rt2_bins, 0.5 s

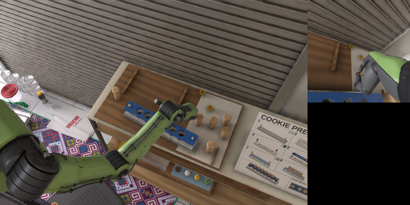R 645 -202 82, -2 1 -100, 99 -14 -2, 3, tips 17 33 107, 18 59 108, 7 44 68, -10 41 60. Base. Camera 152 -568 1210, 34 40 -85, 71 -70 -4

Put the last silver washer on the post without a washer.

0 92 63 150 126 123 75 255 128 128 128 128 128 128 128 128 127 128 128 127 128 128 128
